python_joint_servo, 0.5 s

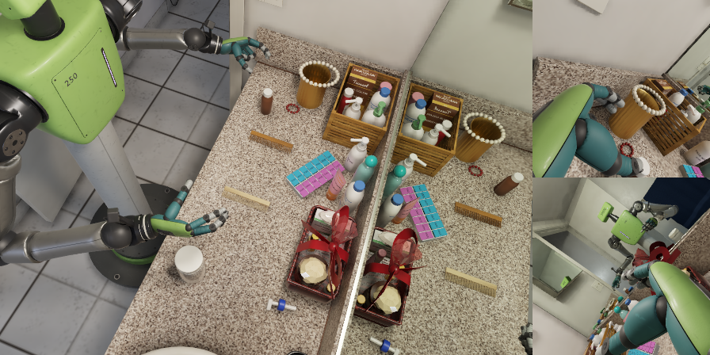R joints -8 30 -10 128 67 -12 54, 468 -116 306, 31 94 14, 94 -33 11, 96, tips 15 -12 123, 21 106 124, 4 106 125, -13 107 122, -28 104 102. L joints -40 11 36 129 21 -22 86, 361 468 169, 91 -26 -33, -29 -96 -3, 77, tips 15 -1 124, 24 -93 125, 6 -93 125, -10 -40 66, -21 -39 60. Camera 697 -452 1166, -12 46 -88, 92 39 8
right.servo_j([-0.147, 0.521, -0.171, 2.229, 1.167, -0.213, 0.947])
right.gripper.move(0.096)
right.move_thumb(0.015, -0.012, 0.123)
right.move_index(0.021, 0.106, 0.124)
right.move_middle(0.004, 0.106, 0.125)
right.move_ring(-0.013, 0.107, 0.122)
right.move_little(-0.028, 0.104, 0.102)
left.servo_j([-0.707, 0.198, 0.622, 2.256, 0.362, -0.386, 1.507])
left.gripper.move(0.077)
left.move_thumb(0.015, -0.001, 0.124)
left.move_index(0.024, -0.093, 0.125)
left.move_middle(0.006, -0.093, 0.125)
left.move_ring(-0.010, -0.040, 0.066)
left.move_little(-0.021, -0.039, 0.060)

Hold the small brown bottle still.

left.servo_j([-0.664, 0.180, 0.472, 2.275, 0.033, -0.712, 1.573])
left.gripper.move(0.078)
left.move_index(0.024, -0.094, 0.126)
left.move_ring(-0.010, -0.040, 0.067)
left.move_little(-0.020, -0.039, 0.060)
